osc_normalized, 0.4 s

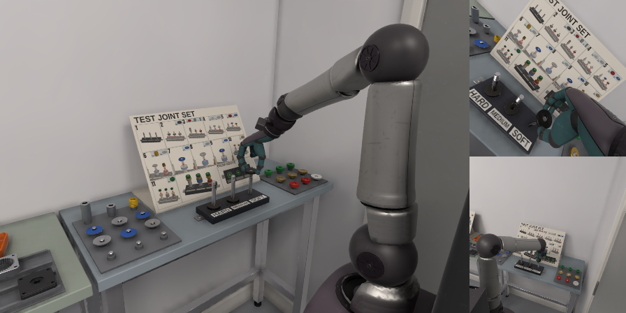R 493 -164 94, 0 0 -100, 100 0 0, 33, tips 15 23 124, 24 71 125, 6 71 125, -10 42 56, -22 42 51. Base. Camera -28 547 428, 61 -73 -32, -76 -64 3

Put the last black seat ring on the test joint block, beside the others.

[0.003, -0.006, -0.086, 0.000, 0.000, 0.000, 0.62, 0.000, 0.000, 0.000, 0.000, 0.000, 0.000, 0.000, 0.000, 0.000, 0.000, 0.000, 0.000, 0.000, 0.000, 0.000, 0.000, 0.000, 0.000]
